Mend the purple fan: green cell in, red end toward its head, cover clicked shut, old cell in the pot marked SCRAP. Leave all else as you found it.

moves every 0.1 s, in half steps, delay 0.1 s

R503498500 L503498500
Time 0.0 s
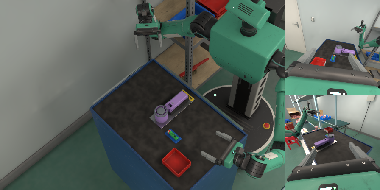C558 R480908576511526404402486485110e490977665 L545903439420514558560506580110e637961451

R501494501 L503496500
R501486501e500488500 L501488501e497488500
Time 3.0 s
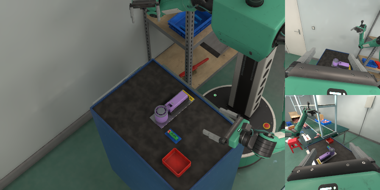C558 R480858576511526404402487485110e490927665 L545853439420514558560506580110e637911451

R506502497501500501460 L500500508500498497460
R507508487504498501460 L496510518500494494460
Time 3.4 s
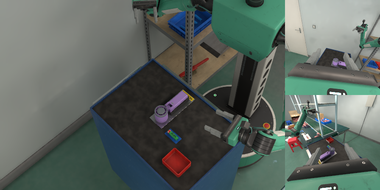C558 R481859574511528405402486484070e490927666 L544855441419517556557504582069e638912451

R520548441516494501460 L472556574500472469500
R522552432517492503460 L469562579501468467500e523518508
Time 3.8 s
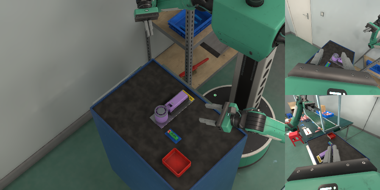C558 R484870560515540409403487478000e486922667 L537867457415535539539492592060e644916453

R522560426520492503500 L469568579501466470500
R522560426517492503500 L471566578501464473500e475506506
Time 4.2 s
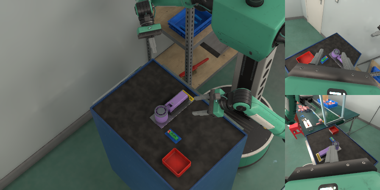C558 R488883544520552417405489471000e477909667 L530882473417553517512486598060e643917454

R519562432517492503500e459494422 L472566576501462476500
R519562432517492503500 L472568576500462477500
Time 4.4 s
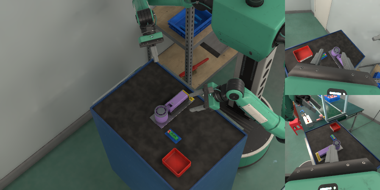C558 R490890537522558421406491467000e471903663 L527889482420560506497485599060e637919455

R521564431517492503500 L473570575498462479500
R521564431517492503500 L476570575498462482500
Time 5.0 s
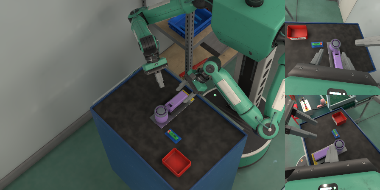C558 R495912515527572436410496457000e467915633 L517913505438574474454492589060e612919464

R515572450513494501500 L482582561497466489500e425454519
R514572460510496501500 L486584554497472492500e432456520
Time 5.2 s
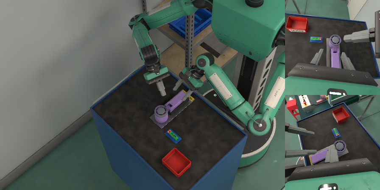C558 R497920509528575441411498455000e468919625 L515922512445576465443496582060e603914465

R511562472507498501500 L492574540497480494500e449460514
R508542486504498501500 L497552523500488497500e469468506
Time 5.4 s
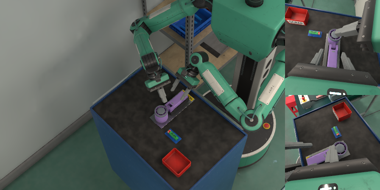C558 R498929505529577444411500454000e470922621 L513931517451577459435499576060e596909467

R506520494 L501528510e486478500
R504508499 L503512503e496490499
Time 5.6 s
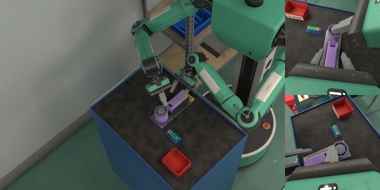C558 R498932504529578445412500453000e471923619 L513936519453577457432500573060e592906468

L501502501500500500500
L503498500
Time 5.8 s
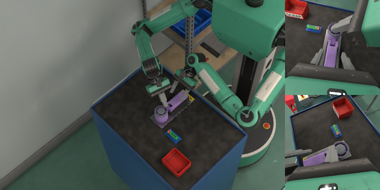C558 R498933504529578445412500453000e471924619 L512937519453577457432500573060e591904468

hold
hold
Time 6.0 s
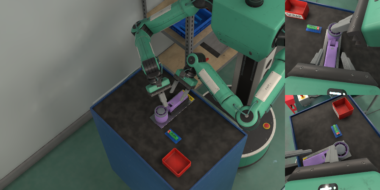C558 R498933504529578445412500453000e471924619 L512937519454577457432500573060e591904468

hold
R506496500 L506496500
R507494501 L507496501
hold
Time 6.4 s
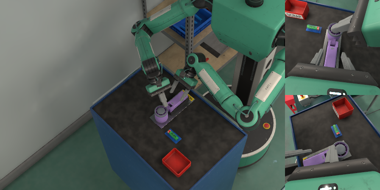C558 R498933504529578445412500453000e471924619 L513937519453577457432500573060e591904468

hold
hold
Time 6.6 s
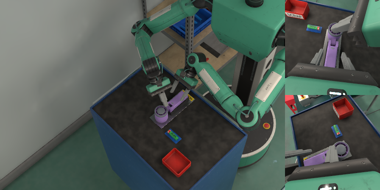C558 R499933504529578445412500453000e471924619 L513936519453577457432500573060e591904468

R496508501 L496502496e499490496
R492518500500502500500 L490508490e496482496
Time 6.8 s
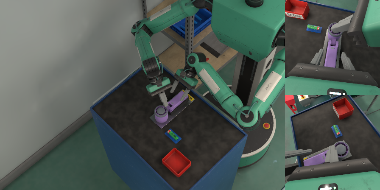C558 R499933504529578445412500453000e471924619 L513936519453577457432500573060e591904468

R493524501 L484520487e496474490
R500526503 L484530487e494472492
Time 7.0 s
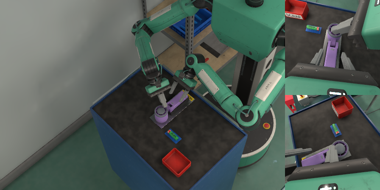C558 R497935504529578445411500454000e472924620 L511938518454577457432500573060e591902467

R506526506 L491532492e496478493
R510522507 L500526497e496482496
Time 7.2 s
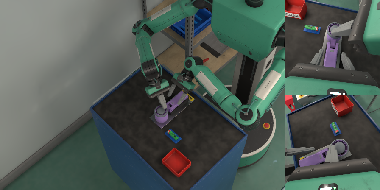C558 R497938504529578445411500454000e472925621 L509942517454577457432500573060e590899466

R511526508 L503522500e497488497
R514534511 L503516500e497490497
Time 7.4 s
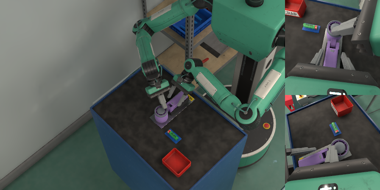C558 R497938504528577443411499454000e473925622 L509944517453577457432500573060e590897466

Le499494499
R514536511 L503502500
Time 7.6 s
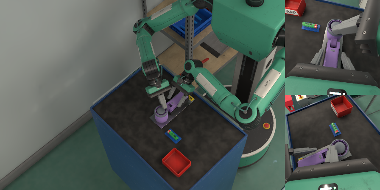C558 R497938504528576441411497455000e473926624 L509946516453577457432500573060e589896466

hold
L501498501500500500460
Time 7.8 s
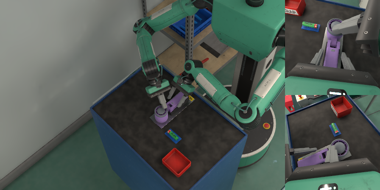C558 R497938504528576441411497455000e473926624 L509947516453577457432500573060e589896466

L501496501500500500460
L501498501500500500460
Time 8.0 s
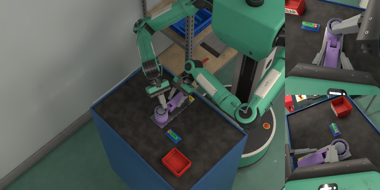C558 R497938504528576441411497455000e473926624 L509947517454577457432500573044e589896466

L500498500500500500490
L501498501500500500490
L501498501500500500490
hold
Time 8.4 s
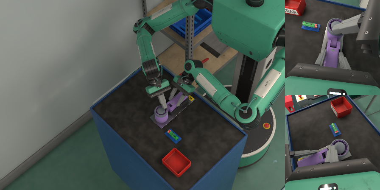C558 R497938504528576441411497455000e473926624 L509947516454577457432500573043e589896466

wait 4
L501486501
L501474501
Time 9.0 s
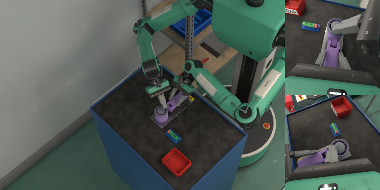C558 R497938504528576441411497455000e473926624 L509947516454577457432500573043e589896466

L503462500
L504460496
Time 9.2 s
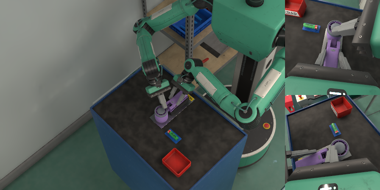C558 R497938504528576441411497455000e473926624 L509943517454577457432500573043e589895466

L521454482
L539456466
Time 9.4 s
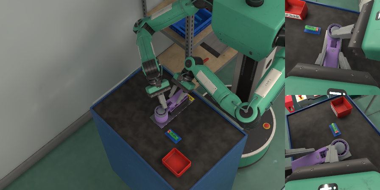C558 R497938504528575441411497455000e473926624 L510939516454577457432500573043e589893465

L559482449
L570516437
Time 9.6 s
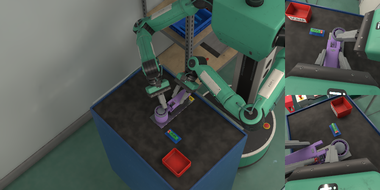C558 R497938504528575441411497455000e473926624 L515935512453577457432500573043e593891461

L565552443e580514456
L552574456e568524471
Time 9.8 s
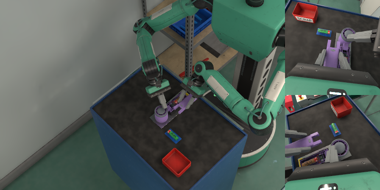C558 R497938504528576441411497455000e473926624 L522938505453577457432500573043e601891456

L531578474e545532488
L517570489e525534500
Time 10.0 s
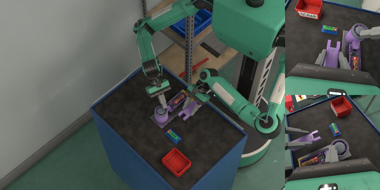C558 R497938504527576441411497455000e473926625 L527947501454577457432500573043e608893453

L507552499
L503532500
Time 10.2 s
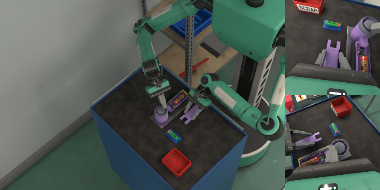C558 R497938504527576441411497455000e473926625 L528954500454577457432500573043e611897453

L500514500
hold
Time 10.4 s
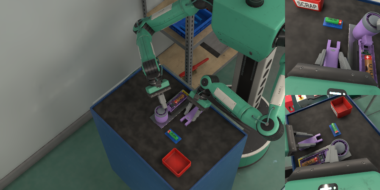C558 R497938504527576441411497455000e473926624 L528956500454577457432500573043e612899453

hold
L501500501500500500517
